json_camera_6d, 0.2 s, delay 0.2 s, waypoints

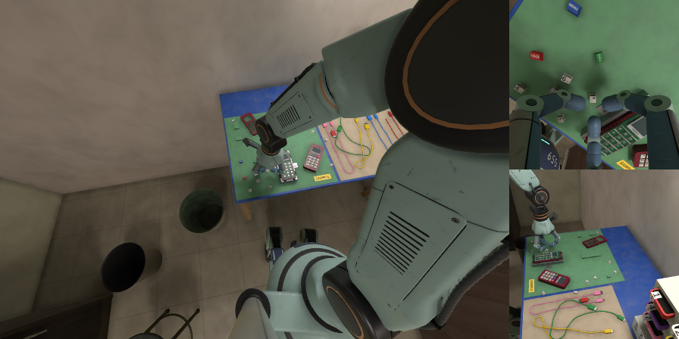R 51 -6 653, 1 40 92, 86 -46 20, 24, tips 0 -20 133, 17 10 132, -17 10 133. Base. Camera 619, 0 -41 -91
{"arm": {"position": [0.051, -0.006, 0.653], "rotation": [-0.505, -0.789, 0.351, 0.863, -0.464, 0.198], "gripper": 0.024, "thumb": [0.000, -0.020, 0.133], "index": [0.017, 0.010, 0.132], "middle": [-0.017, 0.010, 0.133]}, "base": [0.000, 0.000, 0.000]}

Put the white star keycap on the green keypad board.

{"arm": {"position": [0.050, -0.001, 0.660], "rotation": [-0.508, -0.786, 0.352, 0.862, -0.464, 0.205], "gripper": 0.024, "thumb": [0.000, -0.020, 0.133], "index": [0.017, 0.010, 0.133], "middle": [-0.017, 0.010, 0.133]}, "base": [0.000, 0.000, 0.000]}
